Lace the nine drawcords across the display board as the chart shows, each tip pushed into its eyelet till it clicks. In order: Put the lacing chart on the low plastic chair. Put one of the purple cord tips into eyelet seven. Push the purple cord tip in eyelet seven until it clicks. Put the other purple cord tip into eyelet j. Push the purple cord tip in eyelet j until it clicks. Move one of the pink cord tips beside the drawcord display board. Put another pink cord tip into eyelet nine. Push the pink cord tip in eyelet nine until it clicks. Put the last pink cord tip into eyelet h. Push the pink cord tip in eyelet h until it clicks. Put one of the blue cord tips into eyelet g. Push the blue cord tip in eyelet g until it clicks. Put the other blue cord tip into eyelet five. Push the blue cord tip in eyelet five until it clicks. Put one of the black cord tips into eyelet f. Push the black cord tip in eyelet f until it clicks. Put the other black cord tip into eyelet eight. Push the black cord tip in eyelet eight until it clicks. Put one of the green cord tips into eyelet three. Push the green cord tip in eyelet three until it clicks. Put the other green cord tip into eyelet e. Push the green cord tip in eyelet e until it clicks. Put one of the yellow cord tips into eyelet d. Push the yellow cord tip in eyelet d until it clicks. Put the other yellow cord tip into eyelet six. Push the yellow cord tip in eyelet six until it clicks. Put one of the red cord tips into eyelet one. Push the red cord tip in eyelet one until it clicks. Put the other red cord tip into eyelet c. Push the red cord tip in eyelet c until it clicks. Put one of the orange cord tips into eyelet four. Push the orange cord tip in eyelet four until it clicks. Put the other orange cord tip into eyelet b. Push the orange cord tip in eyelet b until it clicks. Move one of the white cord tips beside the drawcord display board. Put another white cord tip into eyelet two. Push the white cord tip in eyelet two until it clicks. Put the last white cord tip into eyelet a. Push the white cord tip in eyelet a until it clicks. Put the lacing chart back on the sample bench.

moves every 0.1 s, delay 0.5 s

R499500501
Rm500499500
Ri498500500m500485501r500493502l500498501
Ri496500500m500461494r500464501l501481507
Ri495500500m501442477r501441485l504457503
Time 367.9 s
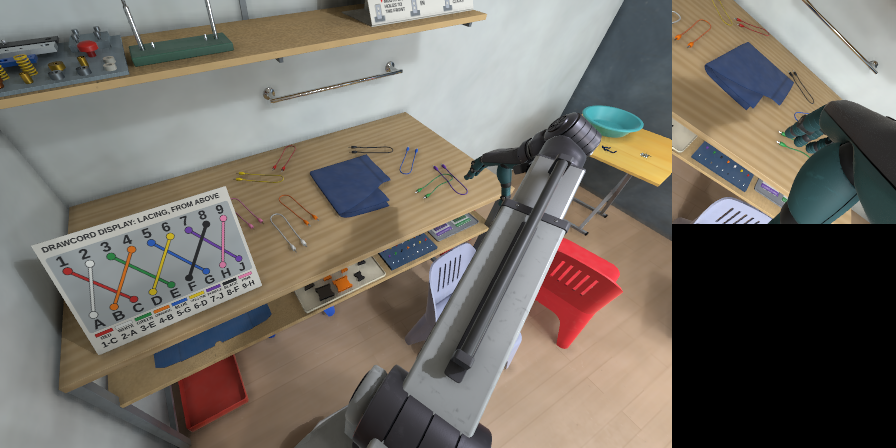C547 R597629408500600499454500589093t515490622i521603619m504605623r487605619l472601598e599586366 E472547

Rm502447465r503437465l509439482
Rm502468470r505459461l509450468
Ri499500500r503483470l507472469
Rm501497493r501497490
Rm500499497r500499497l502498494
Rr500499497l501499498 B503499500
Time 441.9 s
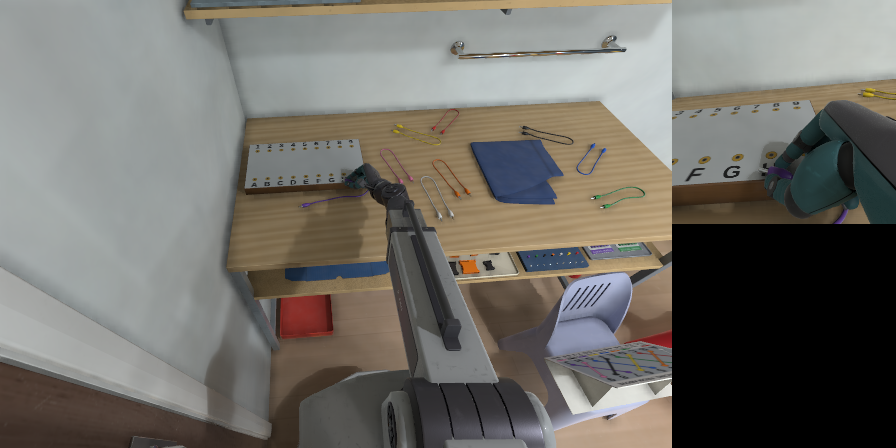C553 R506682434433568531524481595000t518540622i516563622m507534577r492530570l483531562e536648369 E495553

R500501501t499511496i502486497m500500497r500499496l501500498
R500499501i502485496m500499496l501500496
R501497501m500499496r500499496
R501492501t499510496i502489497m500499496r500499496l501500497
R500485501t499507497i501493498m500500496r500500496
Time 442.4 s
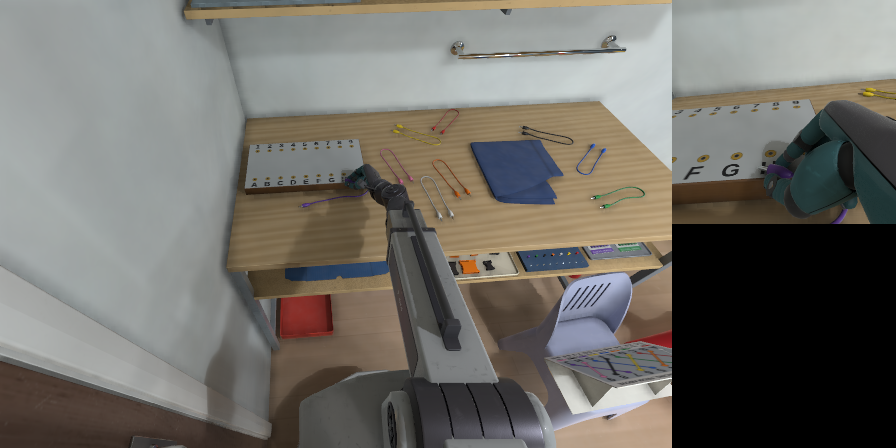C553 R506682434433568531524480595000t518540622i516563622m507534579r492530571l483531564e536649369 E495553

R499478503499499498500t499506498i501494499m500500499r500501498l501500500
R497473506498497495500m500500502l501500502
R495475511496495491500r499501501l501500503
R494481514495494489500m500500503
R493487516496494487500
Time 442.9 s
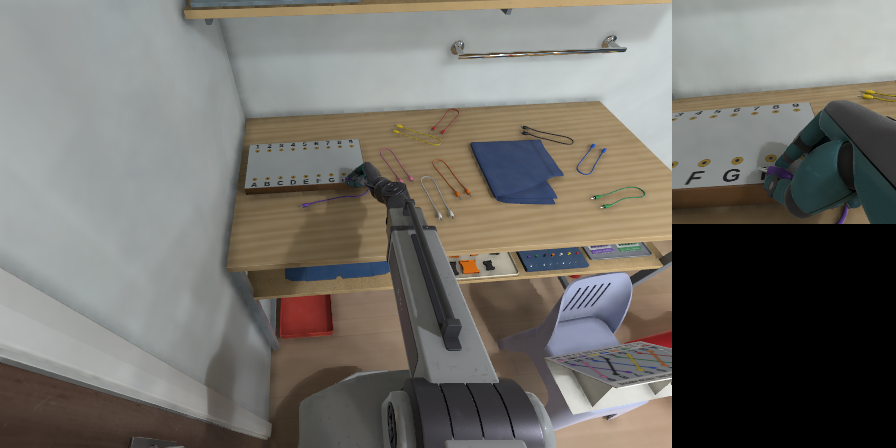C553 R506678434433568531524481595000t517539622i516561622m507533573r492529566l483531559e535645368 E495553

R493491516497494486500i500495499l500500502
R493493516497493486500t501508497
R493494515497493486500r500500499
R493495515497493485500
R493495516498493485500
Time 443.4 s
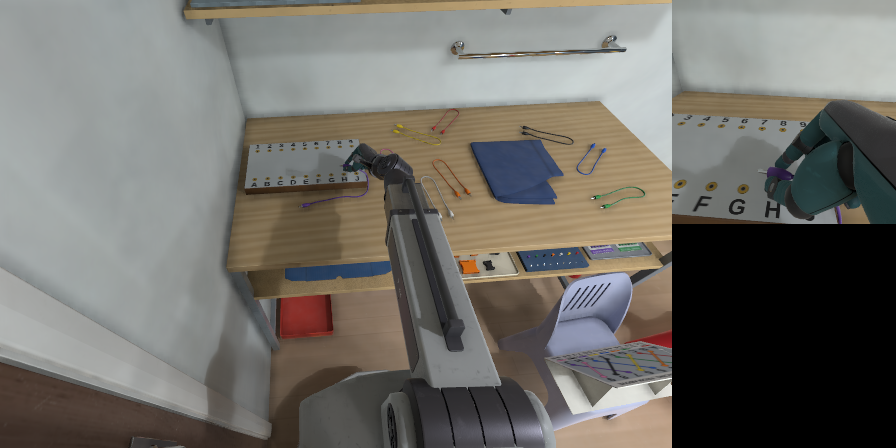C553 R503668440444581520513484598000t516538623i516561622m507533575r492530568l483531560e532630378 E495553

R492497516498493485500
R492497515499493485500
R492498515500492485500
R492498515500492485500
R492498515500492485500
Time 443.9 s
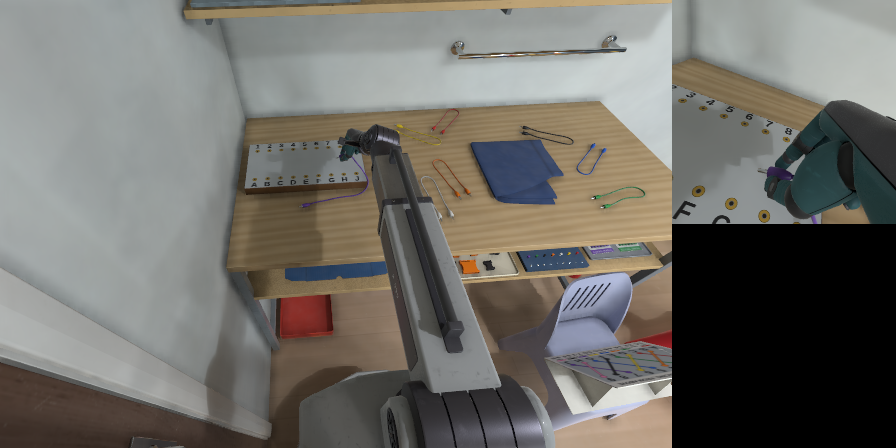C553 R500665448467594510496488599000t517538622i516561622m507533576r492530568l482531561e524621391 E495553

R492499515501492485500
R493499514502492485500
R492499514503492485500
R492499514503491485500
R492499514503491485500
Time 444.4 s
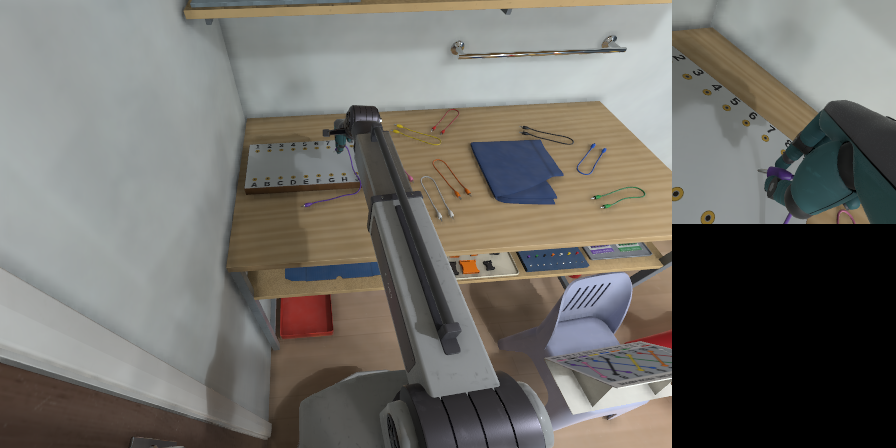C553 R497664456494600506478493597000t517538622i516561622m507533576r492530568l482531561e513615402 E495553

R492499514504491485500t501509497i501494499
R493499514505491485500t501507497i501495499l501500500
R493499514506491485500t501509497i501494499
R493499514506491485500t501510496i501492498m500500499r500500498l501500499
R493500513506490486500t500511496i501491498m500500497r500500496l501500498
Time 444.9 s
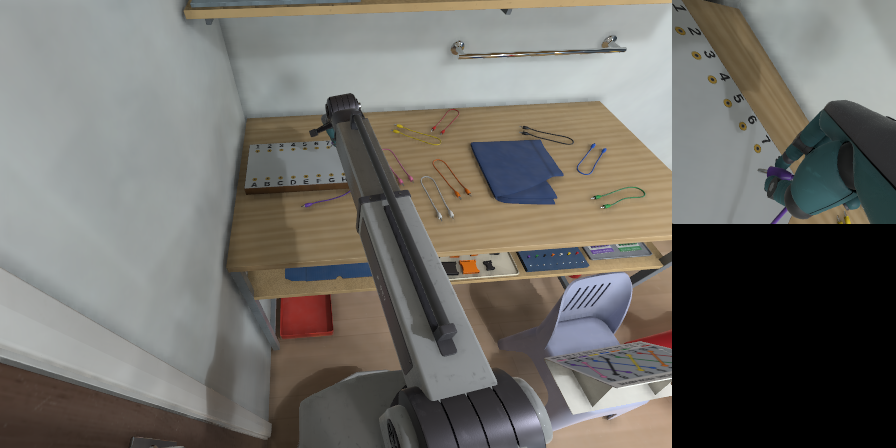C553 R493663464522597512461497592000t517538622i516561622m507533576r492530568l482531561e502614409 E495553

R493501513507490486500t500510496i501492498
R494508513507491487500t500511496i501491498m500500497
R494516511506492489500t501509497i501492498m500500498r500500498l501501499
R497523507505494493500t501508497i501493498
R499525504503497496500t501507498i501495499m500500501l501500501
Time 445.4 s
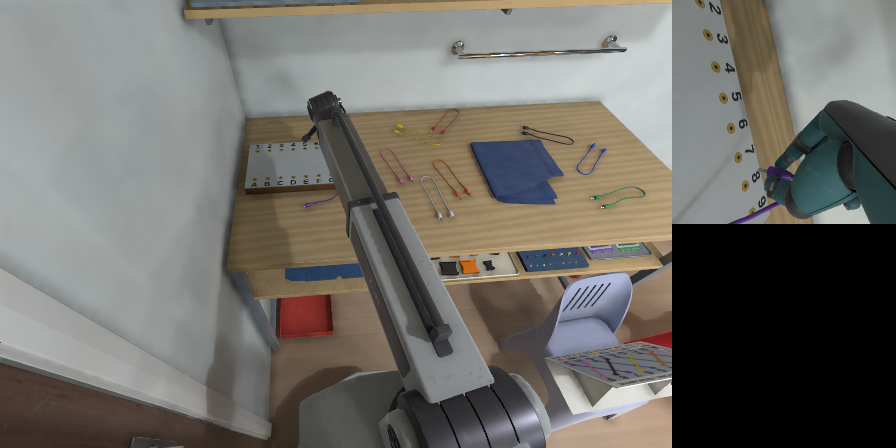C553 R490663472544585528445502583000t517539622i516561622m507533575r492530567l482530560e493616412 E495553

R501521502m500500502r499500501l501500503
R501514501m500500503r499500502
Rm500500503r499500502l501500503
R501501500
hold
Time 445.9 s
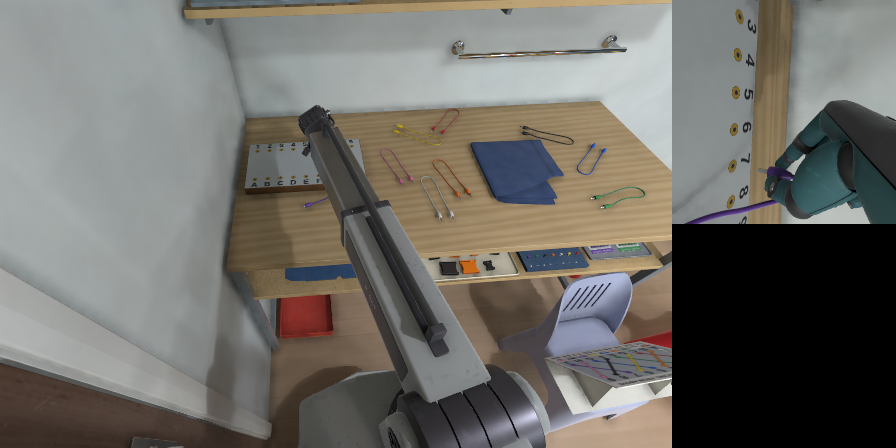C553 R487671477554573542435505576000t517538622i516561622m507533572r492530565l483531558e488628413 E495553

R501500500
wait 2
R503500500501500502500
R504502501502500503500
R504504501
R502504500
R501504500
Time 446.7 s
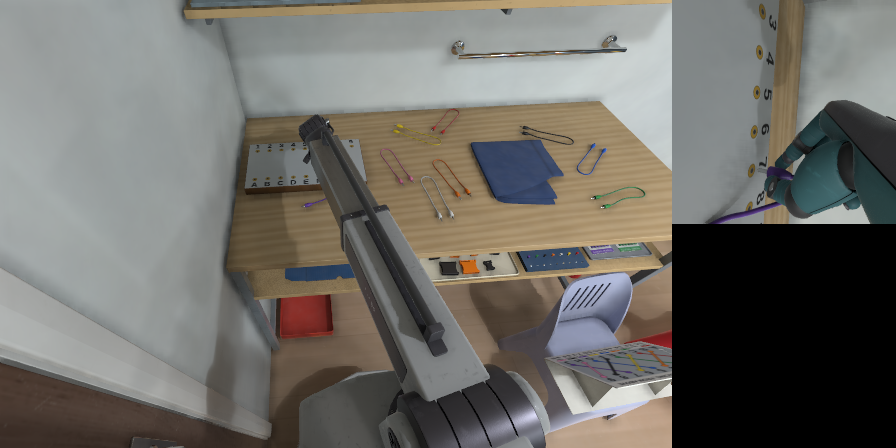C553 R487675477554573542435505576000t517538623i516561622m507533575r492530568l483530561e488631413 E495553

R500503500
R500503500
R501503500
hold
hold
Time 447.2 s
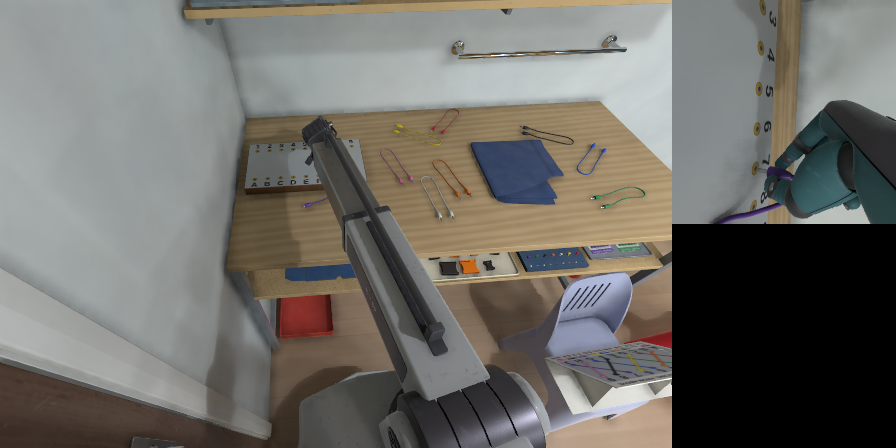C553 R488677477552573543435502576000t517538623i516561622m507533575r492530568l483530561e490634413 E495553

hold
hold
hold
hold
hold
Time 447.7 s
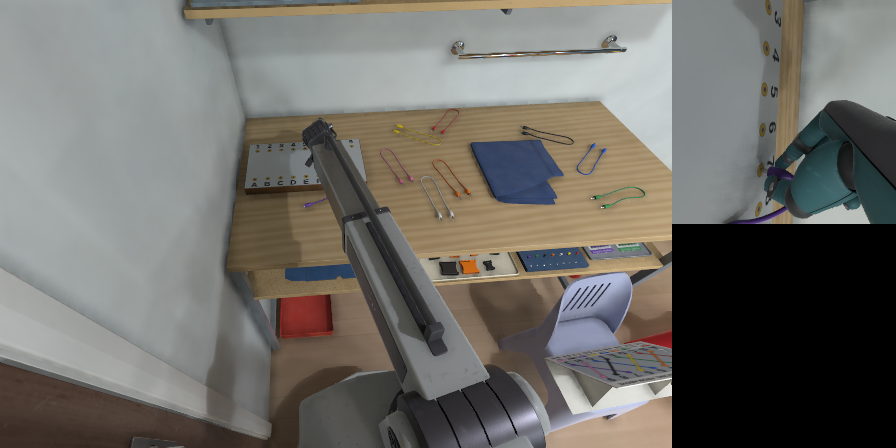C553 R488678477552573543435502576000t517538623i516561622m507533575r492530568l483530561e490634413 E495553

hold
hold
hold
hold
hold
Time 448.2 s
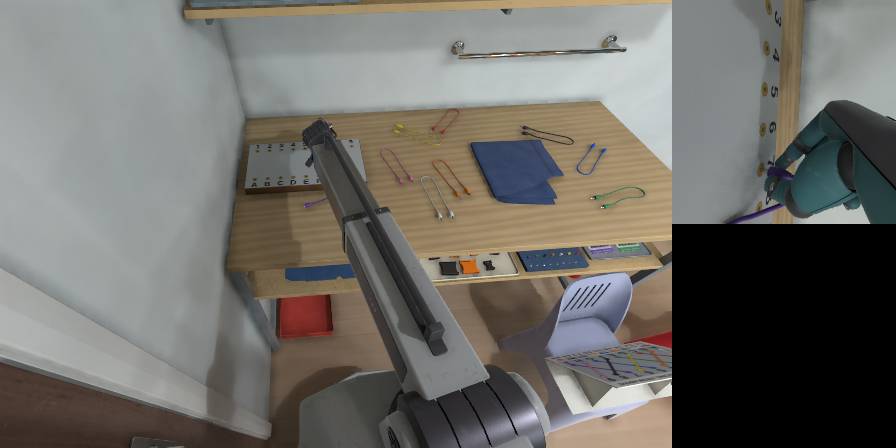C553 R488678477552573543435502576000t517539623i516561622m507533575r492530568l483530561e490634413 E495553

hold
R501501501t502511496i501491498
R501502501t502512495m500500498r500500497l501500499
Rm500500497r500500496l501500498
R501503500t502514494i501489497m500500496
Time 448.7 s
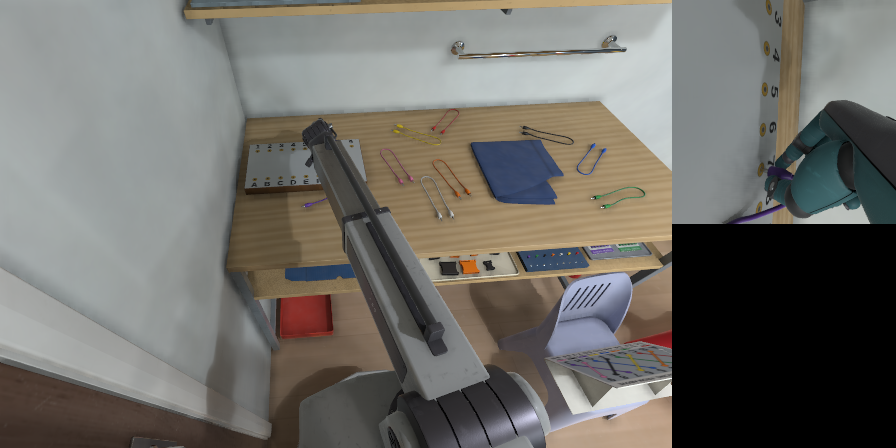C553 R488678477552573543435502576000t517539623i516562622m507533575r492530568l483530561e490634413 E495553

Rt502516493i502486496r500500497l501501498
R501503501t503517492i503484495m500500497
R502504501t503518491i503481494r500500498
Rt504520490i504479493
Rt504521490i504478493
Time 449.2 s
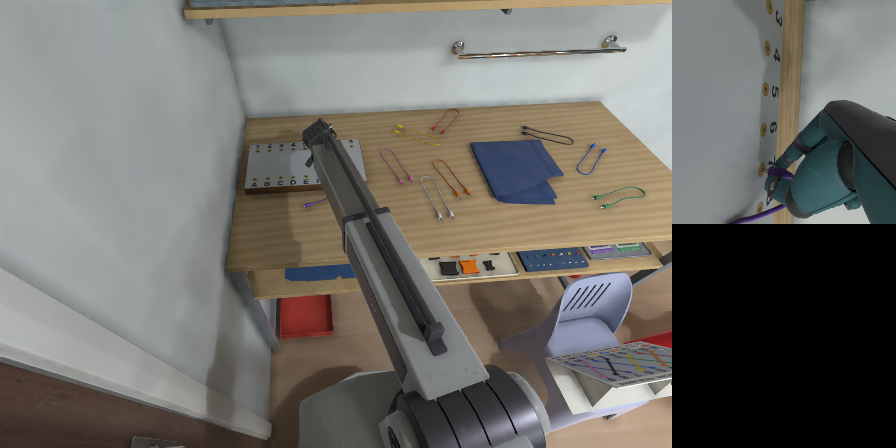C553 R488678477552573543435502576000t517539622i516561622m507533573r492529566l483530559e490635413 E495553

hold
Rt503520491
hold
Rt504522489i500473489
R501501500t504524487i500471488
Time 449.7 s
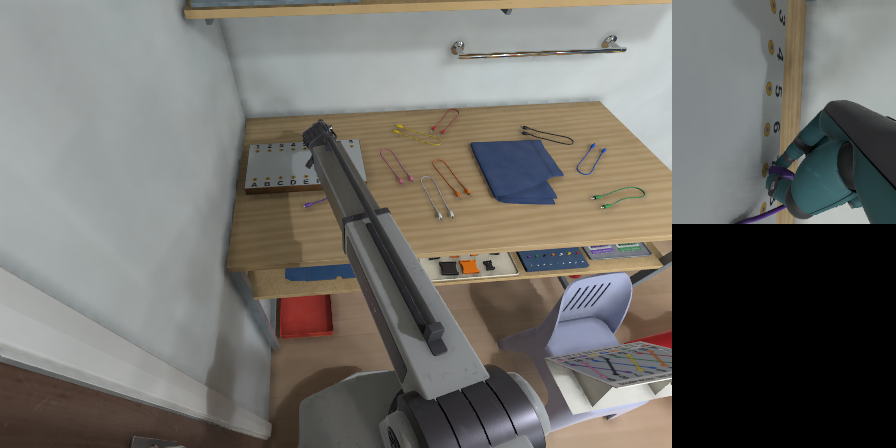C553 R488679477552573543435502576000t517541621i517562622m507533570r492529564l483531557e490636413 E495553

R501499500t504519491i500475491
R501498500t501507497i502492498l501500500
Rt500501500i503501501r500500501l499500500
Rt499500500i501501501r500500501l500500501
Ri501501500r499500500l501500500
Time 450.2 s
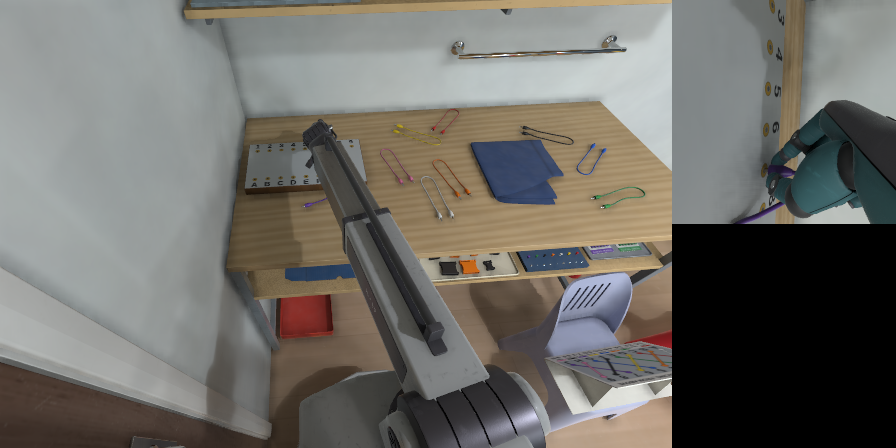C553 R488679477552573543435501576000t517541622i518562622m507533570r492529564l483531557e490636413 E495553

Rt499500499i501500500r500500499l501500500
Rt499497499i501502500r500500499
Rt500496499i502504500
hold
Rt499495500i498501500m500501507r500500504l500500505
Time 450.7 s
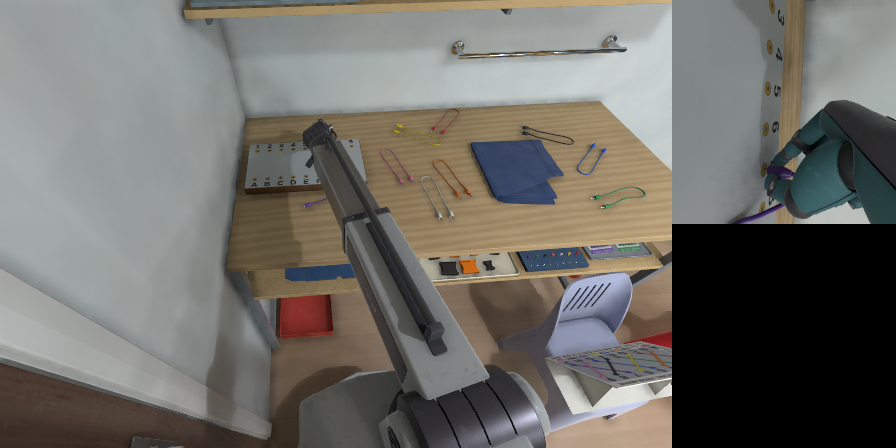C553 R488679477552573543435502576000t517539622i519564623m507533570r492529565l482531557e490635413 E495553

Rt499496501i496498500m500501511r499501507
R501498500501500500500i496497500m500502511r499500505l500501509
R500495500t499498501i497497500m499502510r499500503l500501505
R500494500501500500500t499499500m499502506r500501503
R500495500502500500500m499502505r500501503l500501502
R500497501i499499500m500501502r500501503l500501502
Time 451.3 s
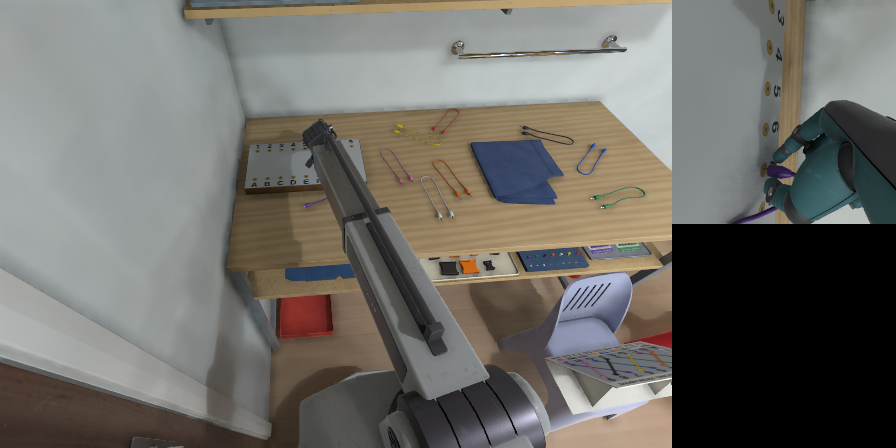C553 R488679477552573543435502576001t517534621i520568623m507533573r493529566l482531559e490635413 E495553

Rr499501503l500501502
R501499500r499501503l500501502
Rt500503500i500497499r500500503l501500504
Rt500505500i501495499
R501500501i501498500
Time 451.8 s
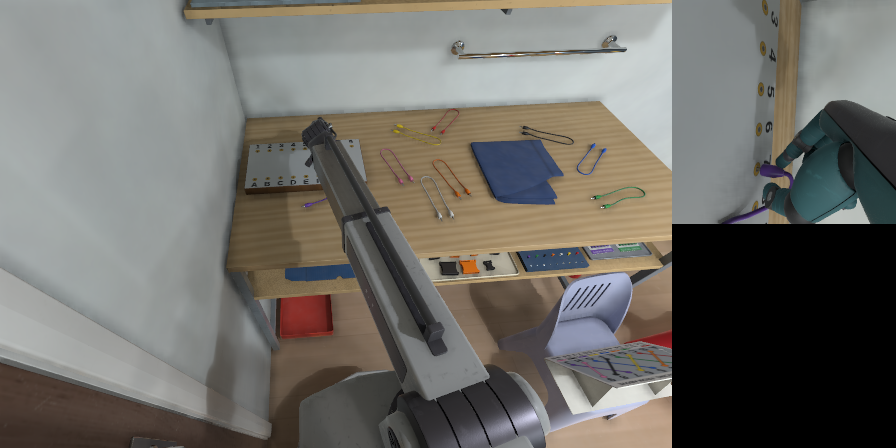C553 R488677477553572545435500576004t515531622i516565623m506536586r492531573l482532565e490634412 E495553

Rt500504500i500503501
Rt499504500i499503501
Rt500504500i500499500
Rt500504500i500496499
Rt500504500i501495499
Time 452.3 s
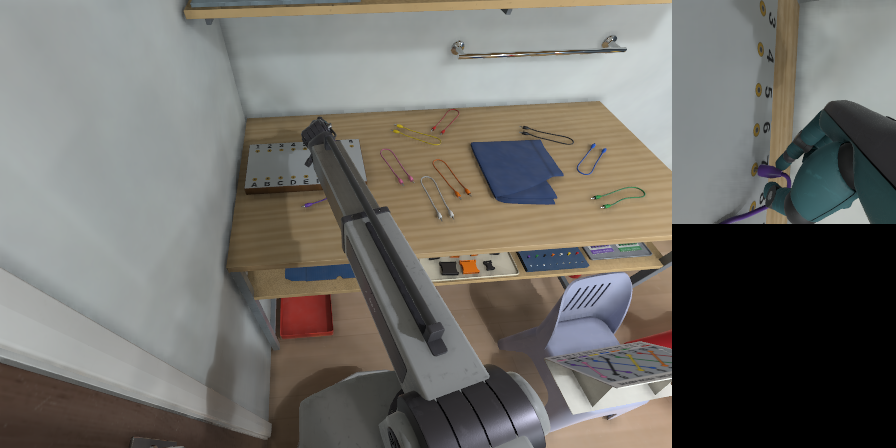C553 R488676477553572545435500576000t515534622i516561622m506536586r492531578l482532570e490634412 E495553

Rt500505500
Rt500505498
Rt501512494i501491498m500498496r500499496l500500498
Rt502518490i502484495l501499496
R501500500t503519491i503482494m500498496r500499496
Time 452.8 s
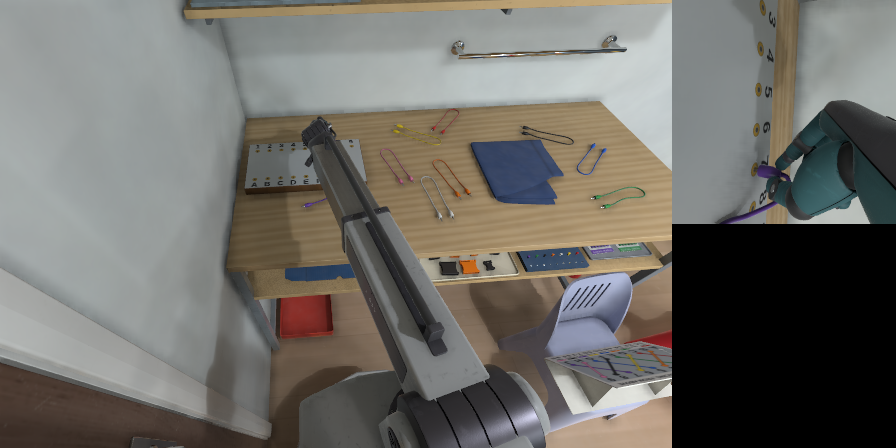C553 R488676477553572545435500576000t515539622i516561622m506536586r492531578l482532570e490634412 E495553

R502500499t502520491i503481493m500498496r500499496l502500496
Ri503481493m500498496r500499496l502500496
R502500500t502521490m501498496r500499496
R502500501i504480493m501498496r500499496l501499496
R502501501t503522490m501498496r500499496l500499496
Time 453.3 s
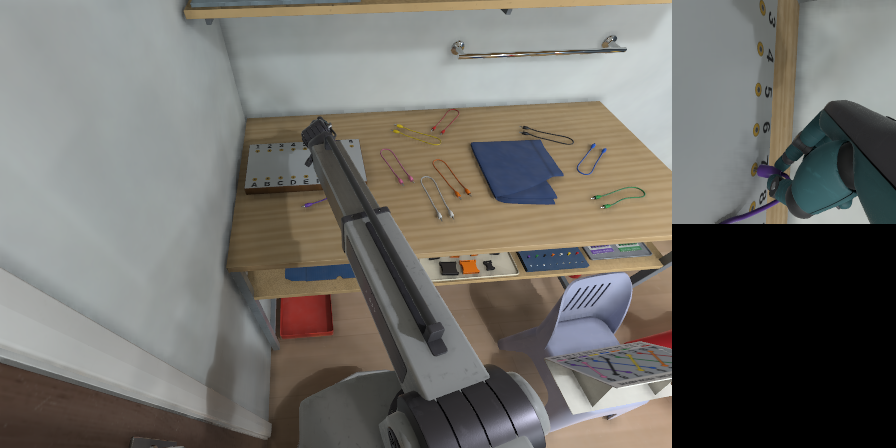C553 R488676477553572545435500576000t515541621i516559622m506536585r492530575l482531567e490634412 E495553

Ri503479492m500499496r500499496
R502505500t503524488i495478491m500499496r500499496l500500498
Rt503519492i494484494m500499496r500500496l500501499
R503504500t504516493i499487495m500499496r500501498l500501501
R503505500t505519493i500484495
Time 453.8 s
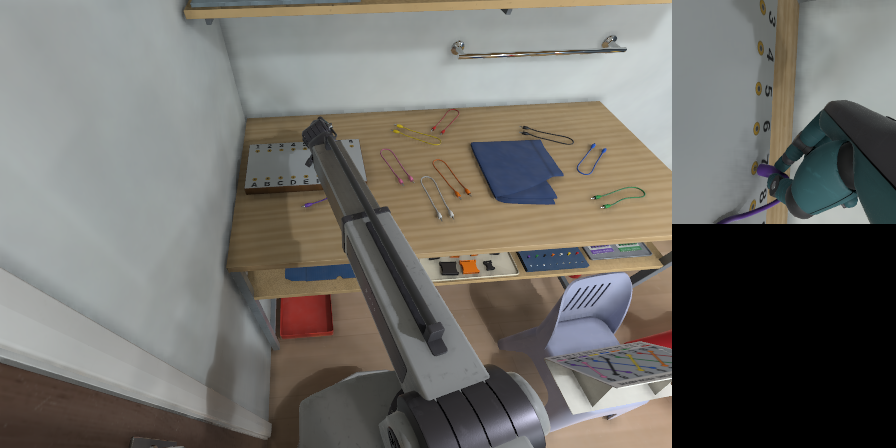C553 R488676477552572545435499576000t516542621i521559622m507535582r492529571l484531561e490634412 E495553

R503505501t506520492i502483494m501499496l500500503
R503506501
Rt506521491i503482493
R503508500t506519492i501483494
R503509501t505513495i500489496
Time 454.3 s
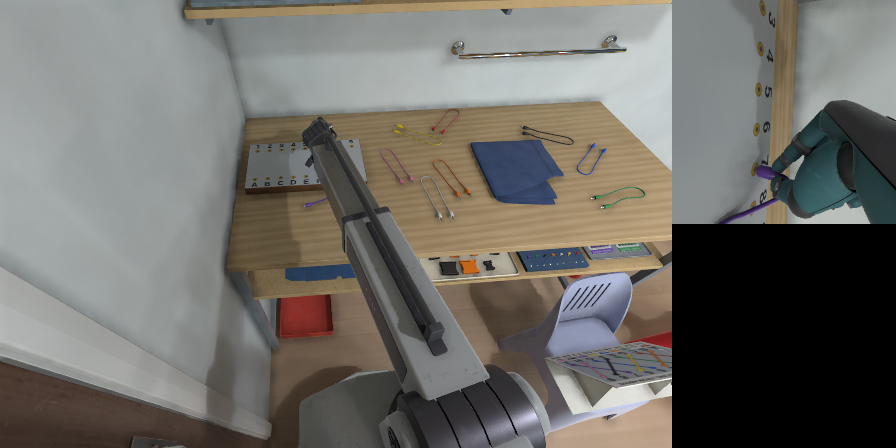C553 R488677477552572545435499576000t511541621i517557621m506536581r492529567l483531558e490634412 E495553

R504508501t506510497i501493498m500498499r499500501l501500503
R504510501m500498500r499501503l500500504
hold
Rt504510497m500498500r500501502l500501504
hold
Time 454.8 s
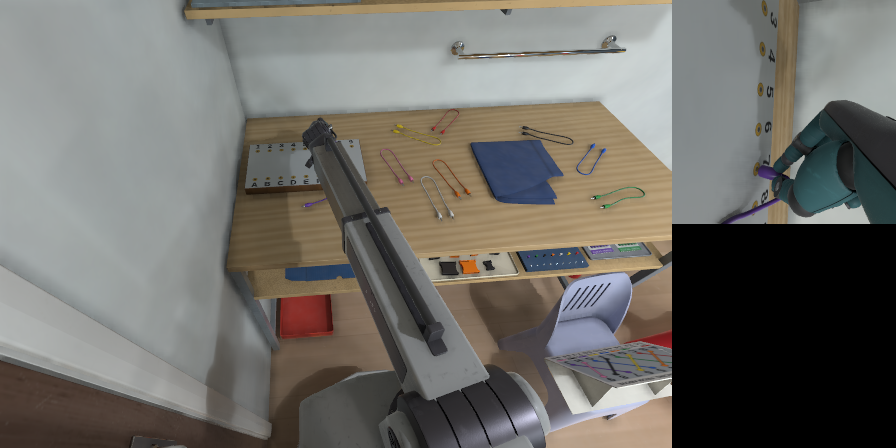C553 R488677477552572546435499576000t510542622i517558622m507536579r492529567l483531560e490635412 E495553

Rt504512496i502487497
Rt504514495i502486496m500498499r500499499l501500501
R503505501t504515495i502485496m500498498r500499498l501500500
R502504502
R501503502
R501503500t504516493m501498497r500500497l501500499
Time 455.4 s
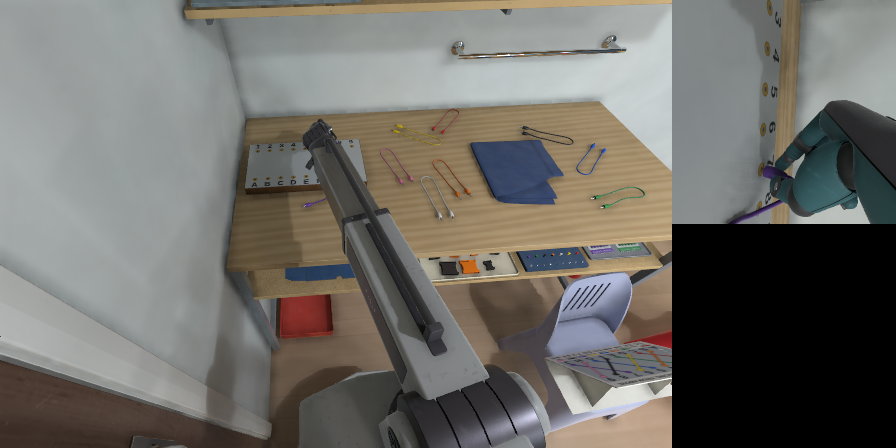C553 R488678477552572546435499576000t512541622i516561622m506536580r492530572l482531564e490636412 E495553

hold
R503504500
R504504500
R505504501t504514495i502491498
R505504502t503512496i501492498m500499499r499500500l500500502
R504504503
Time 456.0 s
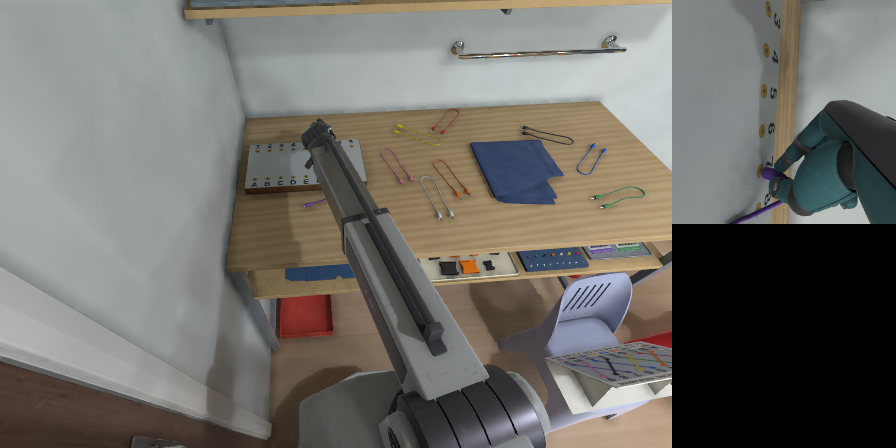C553 R488678477552572545435499576000t512540623i516559622m506535580r492530570l483531563e490635411 E495553

Rm500499500r500500501l500500503
R503505501
R503506500
R503507500
hold
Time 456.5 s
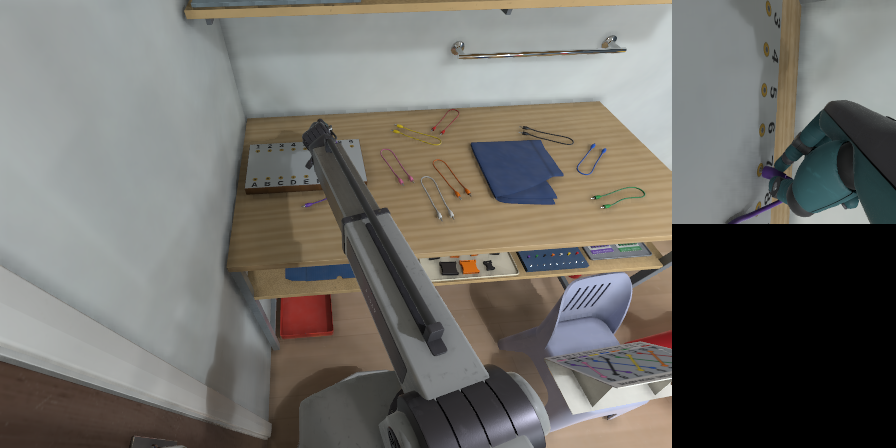C553 R488678477552572546435499576000t513540623i516560622m506535580r492530571l482531563e490635412 E495553

hold
R502504503t504513495i501490497m500499500r499500500
R501503504t505514495i502489497r499500499
R500503502t505515495i502488497m500498499l501501500
R500504499
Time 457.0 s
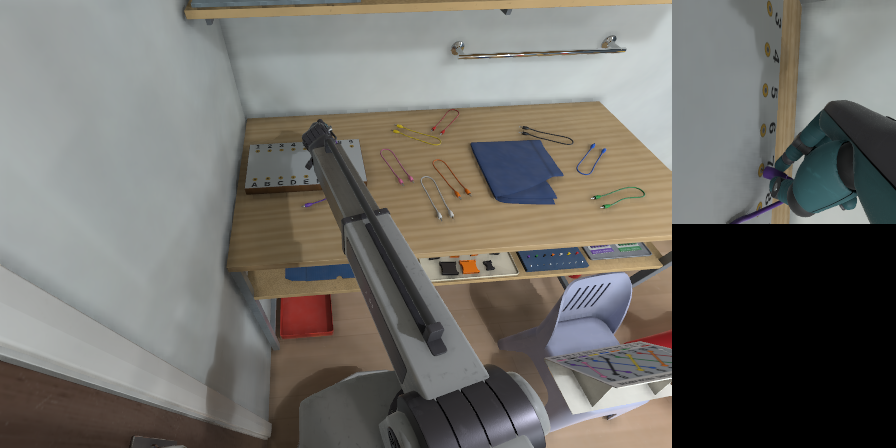C553 R488678477552572546435499576000t512540622i516560622m506535580r492530572l482531564e490636411 E495553

R502504499
R504504500t505516494m501498498r500500498l501500500
R505504502
R505504503t504513495i501493498m501499499
R505504503
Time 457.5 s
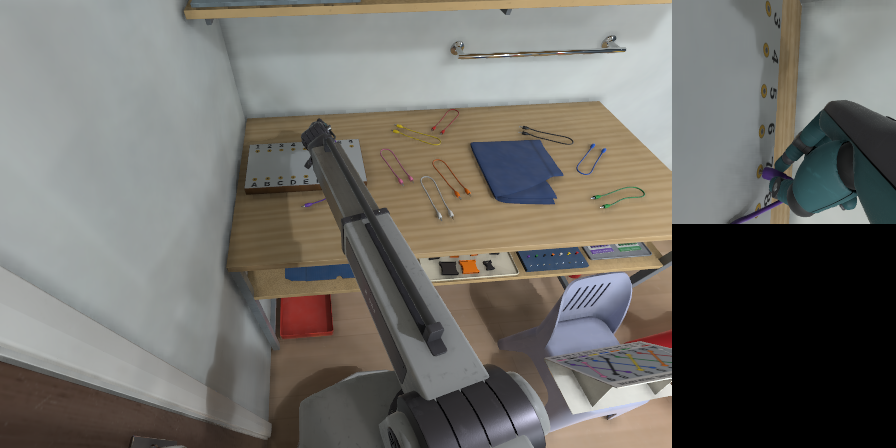C553 R488678477553572545435499576000t512540623i516559622m506535580r491530572l482531564e489636412 E495553

R504504503m500499500r500500501l501500502
R502505502
R501506501
R502506501
R502507501
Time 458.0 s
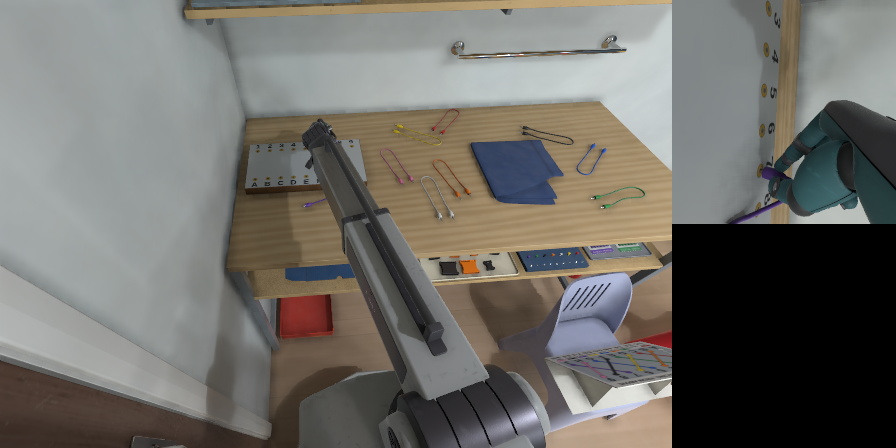C553 R488678477552572546435499576000t513540623i516560622m507535580r492530571l483531563e490636412 E495553

hold
hold
Rt505515495i502490498r500500499
Rt505516494i502489497m500499499r500500498l501500500
R503505502t505517494i502487497r500500497
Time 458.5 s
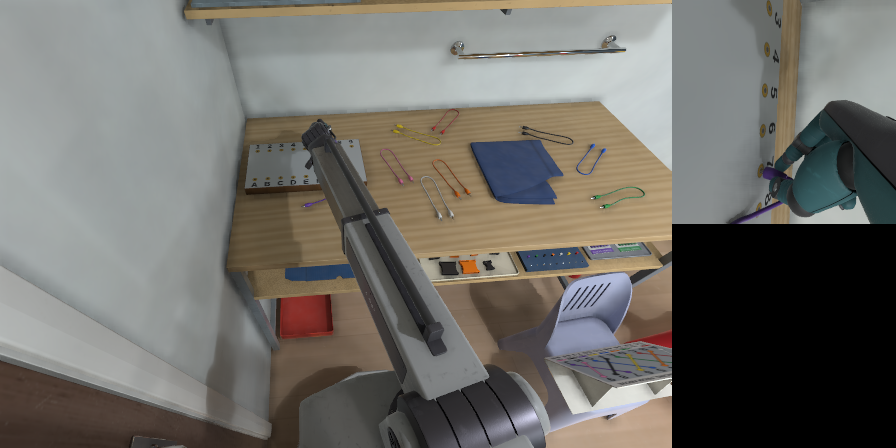C553 R488678477552572546435499576000t512540622i516560622m506535580r492530573l483531565e490636412 E495553

R503501502t506518493i502486496m500498498l501500499
R503498502t505514495i502489497m500499499
R503498501t501505498i501497499r499500500l500500501
Rt499500500i500501500m500501500r500500501l500500501
R502500501t498499500m500501500
Rt498499500i499500500m501500500
Rt498498499i499501500m500499500
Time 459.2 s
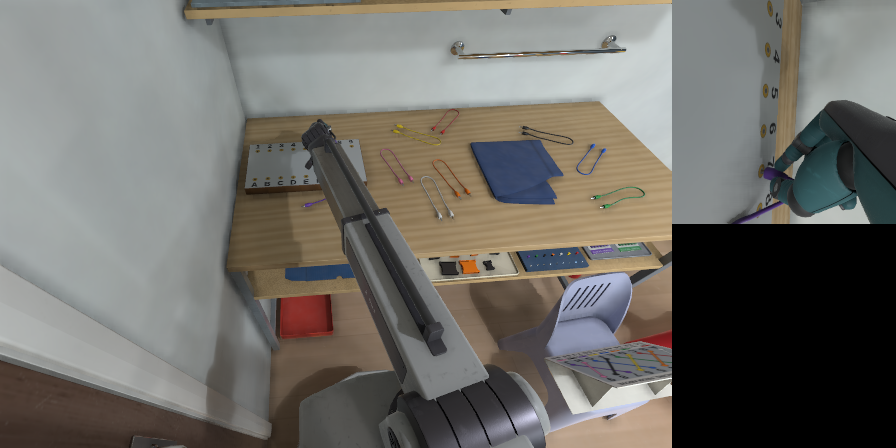C553 R488678477553572545435500576000t512540622i516560622m506535580r492530571l483531564e490635412 E495553

Rt499497499i499503500
Rt500493500i499506501m500500502r500500502l500501502
Rt502493500r499501503
R501498502t503495500i500502500m500501503l500500504
R502497503t503505500m500501505r499501504l500501505
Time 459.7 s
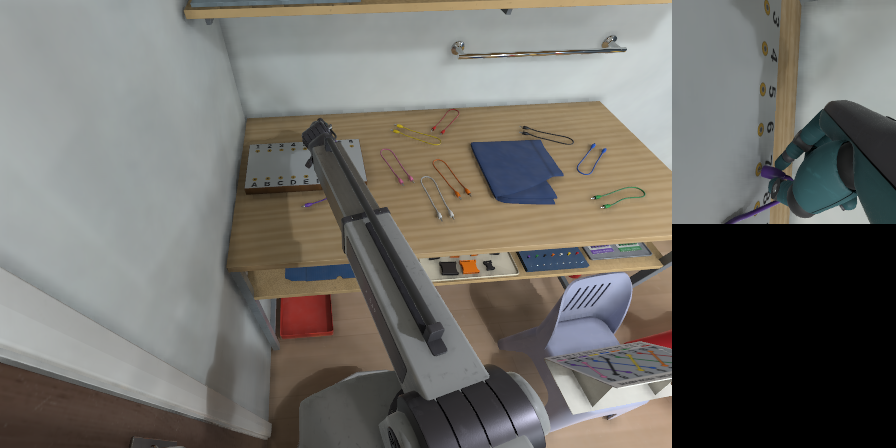C553 R488677477553572545435500576000t512539623i516562622m506536580r492530572l482530564e490635412 E495553

Rt502507500i500496500
Rt501506500i500499500
Rt501505499
Rt500504500i500498500
Rt500504500i500496499
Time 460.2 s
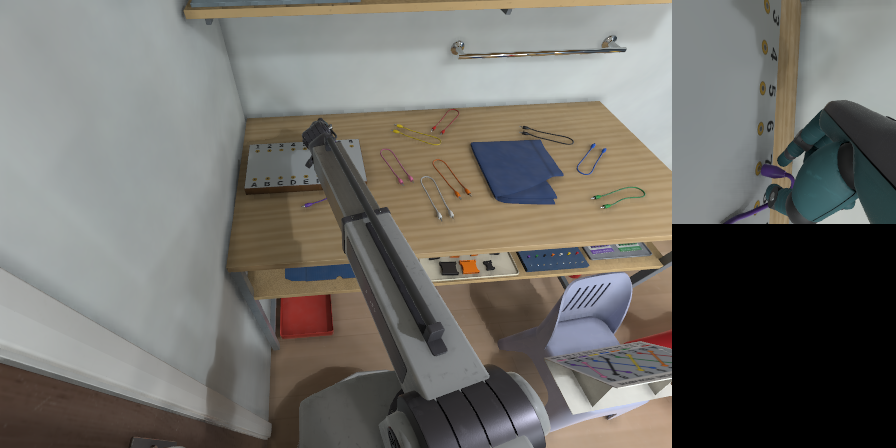C553 R489677478553572545435500576005t513531622i515567623m506536583r491531575l482531567e490634412 E495553

Ri501495499
Rt500505500i500497500
Ri500502500
Rt501507497i500502500r500500499
Rt501514493i501493498m500498496r501499496l501500497
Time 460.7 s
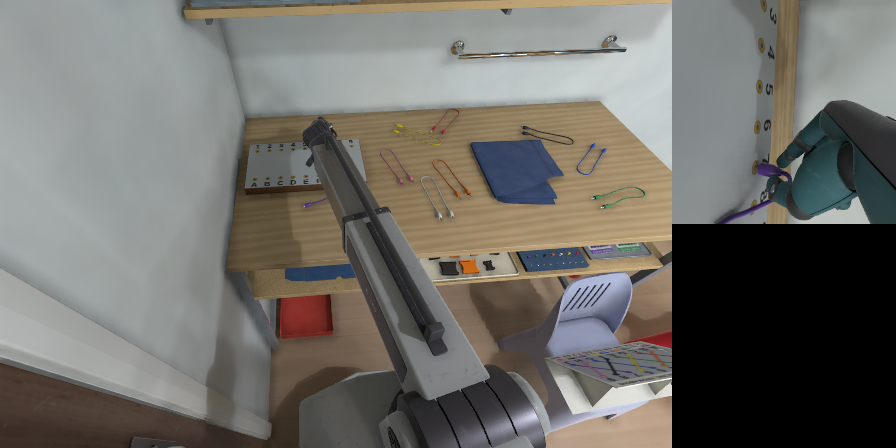C553 R489677478553572545435500576000t515539622i515565623m506537586r491531578l482532570e490634412 E495553

Rt501514493i501491498l502499496
Rm500498496r500499496
R500499500m500498496r500499496l502499496
R500500499m500498496r500499496l501499496
Rt501512495i501492498m500498496r500499496
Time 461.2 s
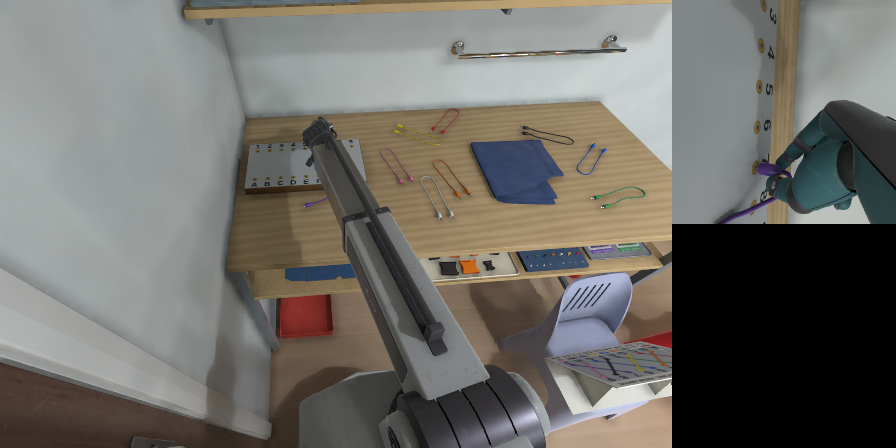C553 R489677478553572545435500576000t515541623i516563622m506537587r491531578l482532570e490634412 E495553

Rt502513495i502491498m500498496r500499496l501499496
R501501500t502515493i502487496m501498496r500499496l501500497
R501502500t503518491i503484495m501498496r500499496
R501503500t503520490i503481494m501499496r500499496l500501499
R501503499t504524487i504479492r500499496l500501499
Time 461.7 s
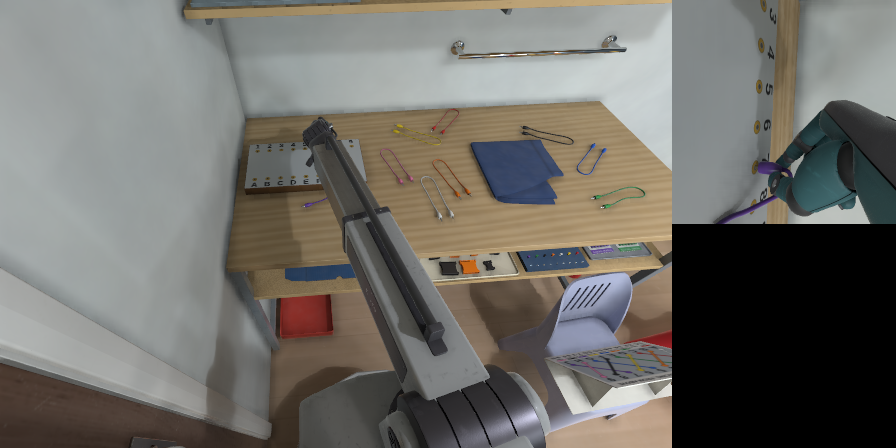C553 R489677477553572545435500576000t515543621i516561622m506537583r492529572l484530562e490634412 E495553

R501504499t504526485i504476491m500499496r500500496l500501499
R501505500m500499496l500501499
R500506499t504524486r500500497
R500507499m500499496r500500497
R501507499
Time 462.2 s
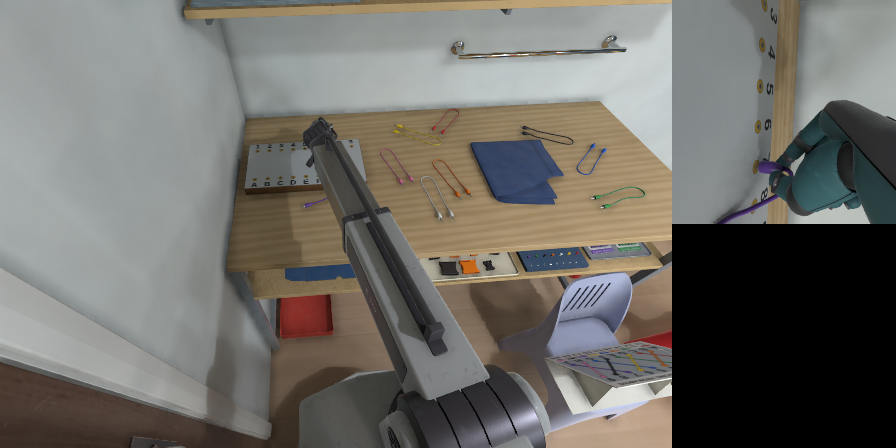C553 R489677477552572545435499576000t515545621i516561622m507537582r492528568l484530559e490635412 E495553

R501508499
R501509500m501499496r500501498
hold
R501509499
hold
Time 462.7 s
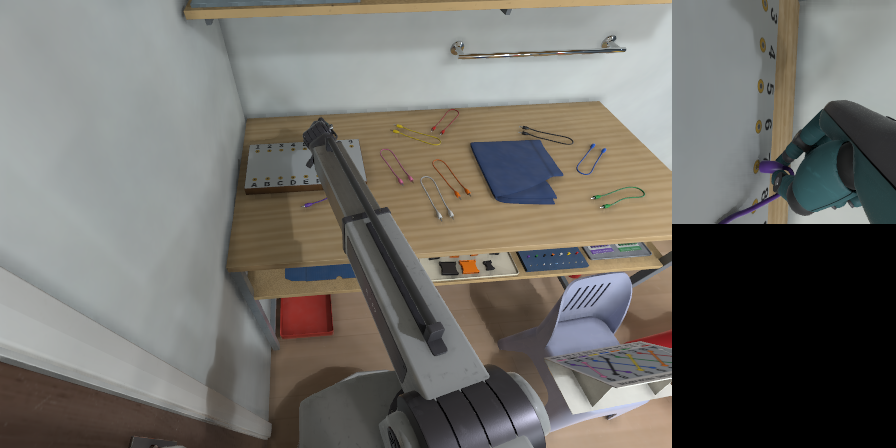C553 R489677478552572546435499576000t514547620i517561622m506538580r492528565l483531557e490635412 E495553

hold
R501508500
R501507501
R501507500
R500507498
R501507498
R502507498
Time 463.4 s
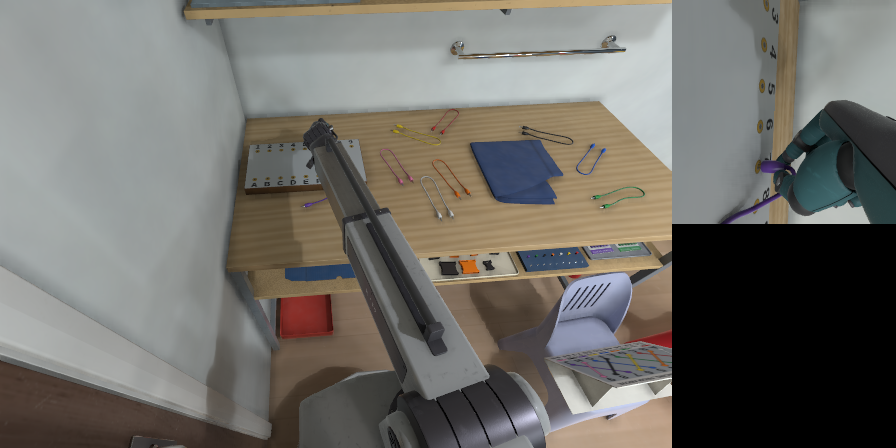C553 R489677478552572546435498576000t513547619i517562622m507538577r493529564l483531557e490636412 E495553

R503507499
R503508500
hold
R502507501
R501508500
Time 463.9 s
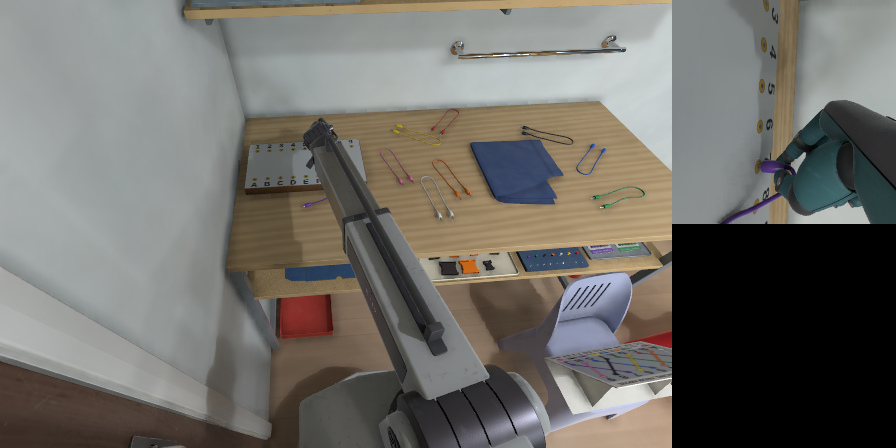C553 R489677478552572546435498576000t512548619i517562622m507538577r493529564l483531557e490635412 E495553

R500509498
R500509497
R500509498
hold
R500509498
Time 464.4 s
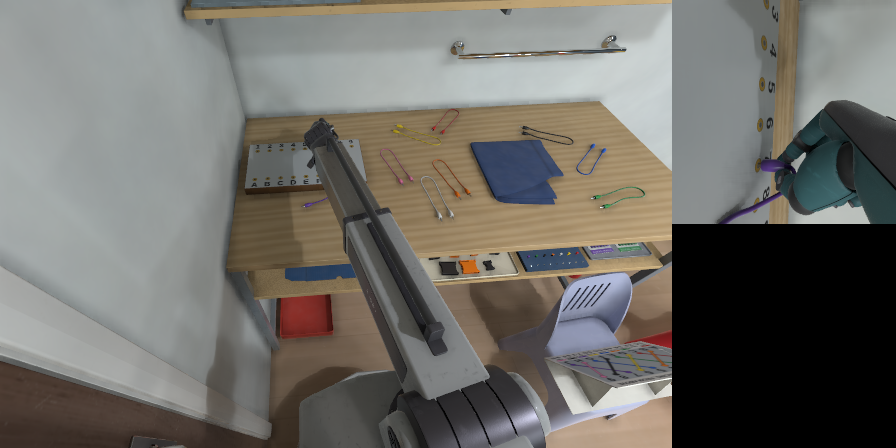C553 R489678478552572546435499576000t512550618i517559622m507538577r493529564l483531557e491636412 E495553

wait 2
R500502498t507516491i503480492m500499500r499500500
R500496498t505503498i501489497m500498503r499501504l500500502
R499496498t503487503i499501500m500498508r499501506l500500507
Rt501482504i497506501m500499506r499502512l500500509
Rt501482503i498506501l500500507
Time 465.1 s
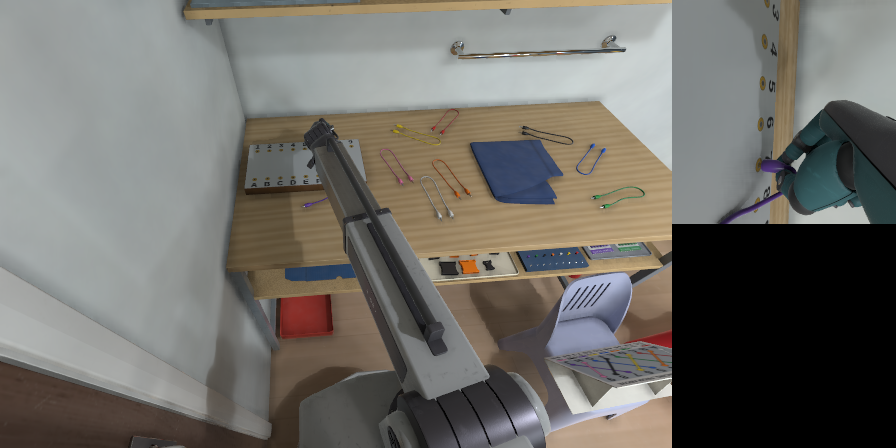C553 R489678478552572546435498576000t512550618i517559622m507538577r493529564l483531557e491636412 E495553

Rt500489502i498505501m500501505r500502507
Rt500496500m500500504r500501503l499501506
Ri499500500
Rt500501500i500499500
hold
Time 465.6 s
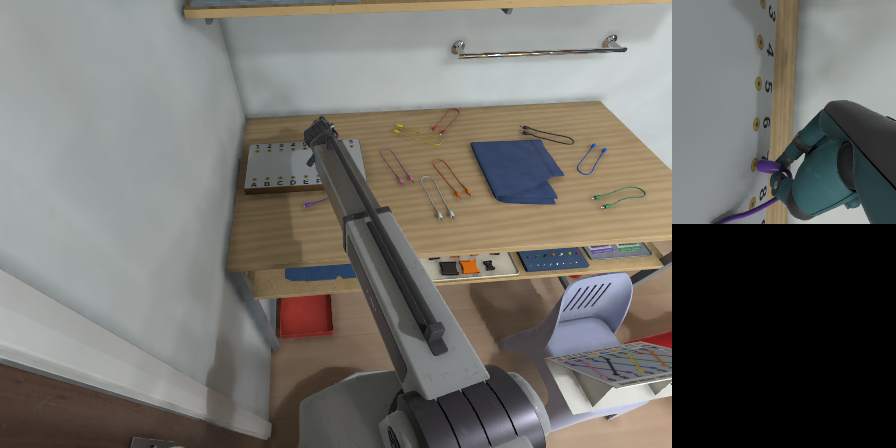C553 R489676477552572545435500576000t515537621i517562622m507536583r491530573l483531564e491634411 E495553

R502500500
hold
hold
hold
R499500500
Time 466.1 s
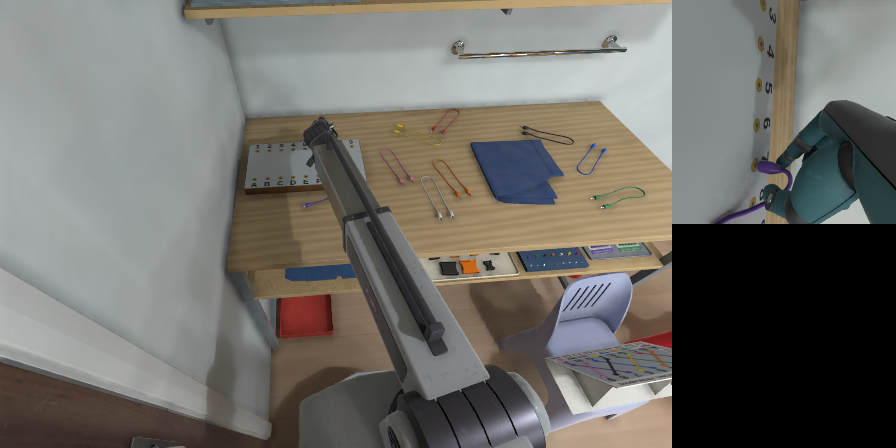C553 R489676477553572545435500576005t515530622i515564623m507536587r491532578l482532570e491634412 E495553

R497500500t500502500i500498500
Rt500505500i501495499
Rt500505500
Rt500505500
R500500500t500504500i499507501
Rt500504500i499508501
